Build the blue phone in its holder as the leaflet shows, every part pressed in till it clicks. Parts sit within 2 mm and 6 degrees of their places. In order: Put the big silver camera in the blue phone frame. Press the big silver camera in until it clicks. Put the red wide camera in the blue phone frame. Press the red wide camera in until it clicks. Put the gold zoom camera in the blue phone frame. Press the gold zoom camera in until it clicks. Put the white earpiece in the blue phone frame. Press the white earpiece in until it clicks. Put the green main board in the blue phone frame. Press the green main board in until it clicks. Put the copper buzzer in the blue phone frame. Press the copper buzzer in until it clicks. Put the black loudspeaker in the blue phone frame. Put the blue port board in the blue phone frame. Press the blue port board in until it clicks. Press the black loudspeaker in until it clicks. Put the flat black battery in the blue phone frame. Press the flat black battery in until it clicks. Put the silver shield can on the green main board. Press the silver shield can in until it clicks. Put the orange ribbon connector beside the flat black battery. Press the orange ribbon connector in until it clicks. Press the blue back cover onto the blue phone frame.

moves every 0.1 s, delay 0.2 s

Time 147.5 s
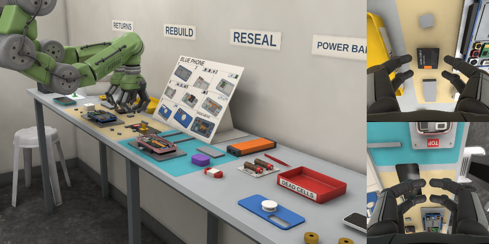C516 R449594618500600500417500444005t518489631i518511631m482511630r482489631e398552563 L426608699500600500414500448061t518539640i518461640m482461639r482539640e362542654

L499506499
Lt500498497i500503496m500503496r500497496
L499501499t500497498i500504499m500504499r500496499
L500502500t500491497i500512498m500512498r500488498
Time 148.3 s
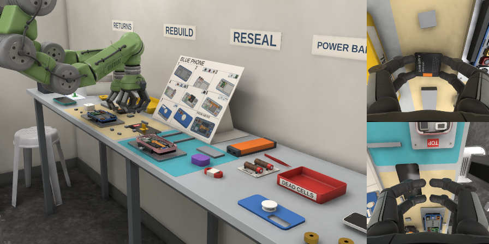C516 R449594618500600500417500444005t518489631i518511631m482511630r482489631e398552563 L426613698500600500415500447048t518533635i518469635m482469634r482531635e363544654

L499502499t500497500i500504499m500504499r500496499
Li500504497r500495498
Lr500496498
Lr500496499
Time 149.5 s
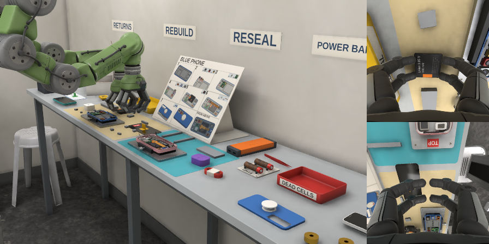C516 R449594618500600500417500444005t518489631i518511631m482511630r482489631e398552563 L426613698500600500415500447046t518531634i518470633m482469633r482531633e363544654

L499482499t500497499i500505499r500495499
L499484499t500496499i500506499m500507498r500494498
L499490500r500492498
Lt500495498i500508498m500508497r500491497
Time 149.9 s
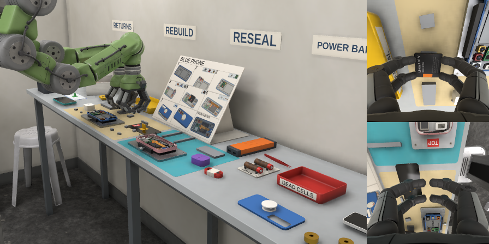C516 R449594618500600500417500444005t518489631i518511631m482511630r482489631e398552563 L426607698501600500415501447046t518532634i518470633m482470633r482531633e362541654

L500499500t500494498i500509497m500509497r500490497
Li500510497m500511497
L499498497t500493497m500512496r500488496
L494495489t500492497i500512496
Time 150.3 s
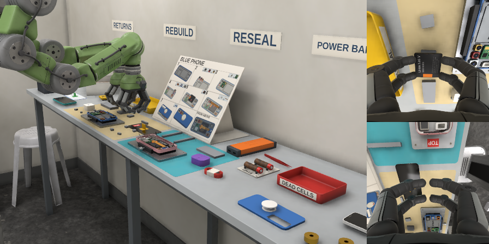C516 R449594618500600500417500444005t518489631i518511631m482511630r482489631e398552563 L426606698500600500415500447046t518531634i518470633m482470633r482531633e363541654

L489492479500499500500m500513495r500486495
L484494467500498500500t500491497i500514496m500514495
L481497458500498500500t500490496i500515495m500515494r500485494e474507475
L478499454500498500500m500516494r500484494
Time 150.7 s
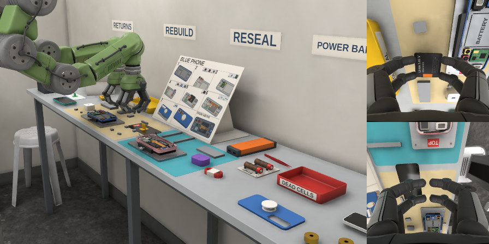C516 R449594618500600500417500444005t518489631i518511631m482511630r482489631e398552563 L422604690501600500416501446046t518531634i518470633m482470633r482531633e357542648

L479500455499498500500t500489496i500516494m500517494r500483494
L482502462499498501500t500488495i500517493m500518493r500482493e476504482
Re500497500 L486504471e482508487
L490508479t500487495i500519492m500520492r500480492e487508492
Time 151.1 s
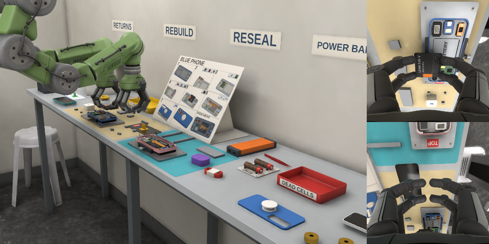C516 R449594617500600500417500444005t518489631i518511631m482511630r482489631e398552563 L413604672501600501418501443046t518531634i518470633m482470633r482531633e344544638

L493510486
L496507492t500486494i500521491m500522490r500478491
hold
Lt500484493i500523490m500523489r500476490
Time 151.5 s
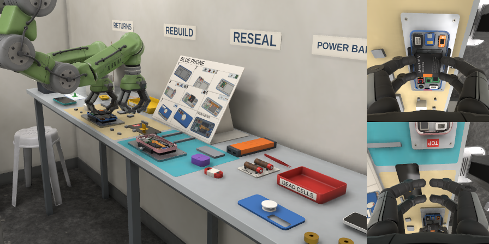C516 R449594618500600500417500444005t518489631i518511631m482511630r482489631e398551563 L410607666500600500418500443046t518531634i518470633m482470633r482531633e339546635

hold
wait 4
L499503500
L499506500500499500500
L499507500
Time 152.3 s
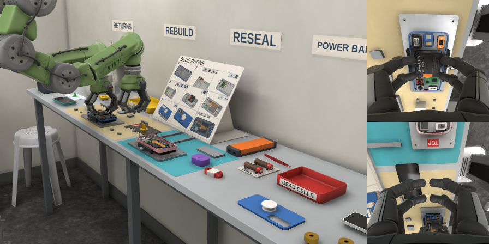C516 R449594618500600500417500444005t518489631i518511631m482511630r482489631e398551563 L410608666500600500418500443046t518531634i518470633m482470633r482531633e340547635

L499506499
L499503499
Lt500485494i500521491m500522490r500478491
Lt500487495i500519493m500520492r500480493
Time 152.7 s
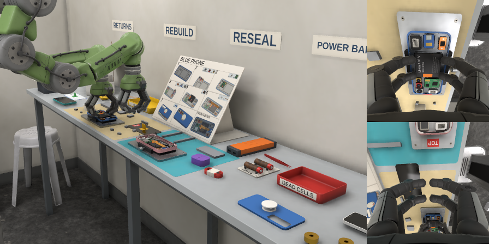C516 R449594618500600500417500444005t518489631i518511631m482511630r482489631e398551563 L410610666500600500418500442046t518531634i518470633m482470633r482531633e340547635

L499500500t500491497i500514495m500515495r500486495
L499498500t500497499i500505499m500505499r500495499
L499495500t500501501i500500501m500500501r500500501
L499494499i500499502m500499502r500501502
L499494499t500502503i500497504m500497504r500502504
L499494499t500504504i500497503m500496503r500503503
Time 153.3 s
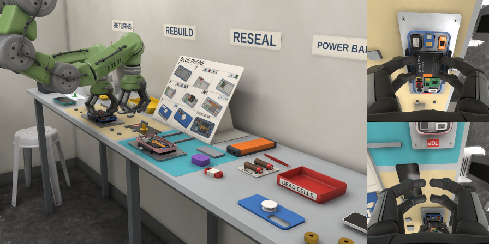C516 R449594618500600500417500444005t518489631i518511631m482511630r482489631e398551563 L410609666500600500418500442046t518532635i518470634m482469634r482531634e340547635

L500495499t500500499i500499496m500500496r500500496
Lt500494493i500506494m500506494r500494494
Li500502495m500502495r500498495
L499501500t500498496i500502498m500502498r500498498
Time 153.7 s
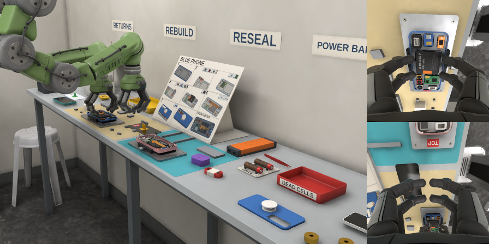C516 R449594618500600500417500444005t518489631i518511631m482511630r482489631e398551563 L410607666500600500418500442043t518530633i518470632m482470631r482529632e340546635

L499503500i500503499m500503499r500497499
L499503499m500504500
L499503499t500499500
L500503499t500497500m500501500
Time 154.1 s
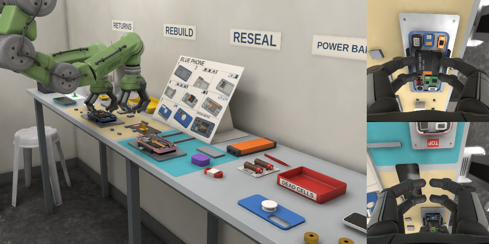C516 R449594618500600500417500444005t518489631i518511631m482511630r482489631e398551563 L410608666500600500418500442041t518530630i518473630m482473630r482527630e340547635

L500504500t500493499i500506498m500505498r500494498
L499506500t500499500i500502500m500502500r500498500
L499508500t500496499i500507498m500507498r500493498
L499510499t500501501i500497501m500497501r500503501
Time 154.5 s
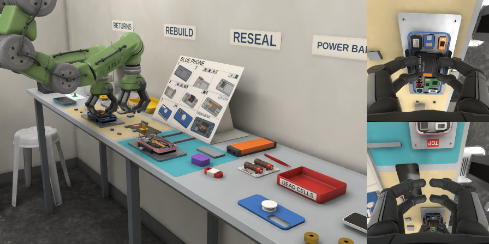C516 R449594618500600500417500444005t518489631i518511631m482511630r482489631e398551563 L410610666500600500418500442032t518525630i518477629m482477629r482523629e340547635

L498513499t500501501
L497516499t500502502i500494502m500494502r500506502
L497519499i500494503m500494503r500507503
L497519498t500503504i500493504m500493504r500507504
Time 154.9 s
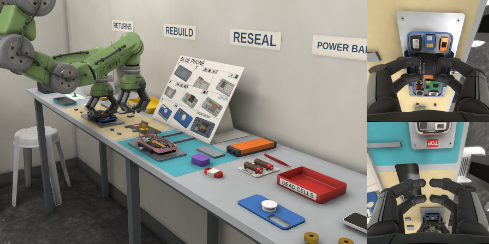C516 R449594617500600500417500444005t518489631i518511631m482511630r482489631e398551563 L411612666501600500418501442030t518524628i518478628m482478628r482522627e340548635

L498519498t500503506i500492505m500492505r500508506
L499519498t500504506m500491505r500509506
L499519499t500504507i500491506m500490506r500510507
Li500490506r500511507
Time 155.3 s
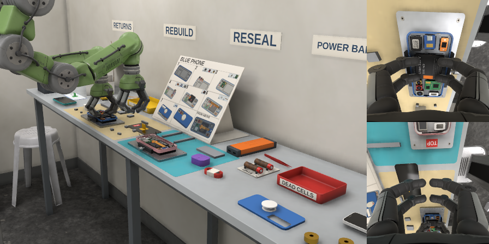C516 R448594617500600500417500444005t518489631i518511631m482511630r482489631e398551563 L411612666501600500418501443031t518525628i518478628m482478628r482522627e340548635

L498519500t500507507i500487506m500487506r500514507
L497514499i500486506m500486506r500515507
L497508498t500507507m500486506r500515507
L496502498i500488505m500487505r500515506
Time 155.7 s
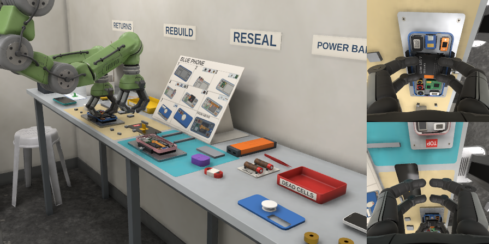C516 R448594617500600500417500444005t518489631i518511631m482511630r482489631e398551563 L411611666501600500418501443036t518526630i518474630m482474630r482525630e341548636

L496496498t500508504i500494501m500492502
L496489498500500500500i500498500m500496501r500510503
L498483498t500495496i500505499m500506499r500495498
L499482498t500485492i500517495m500518495r500480493
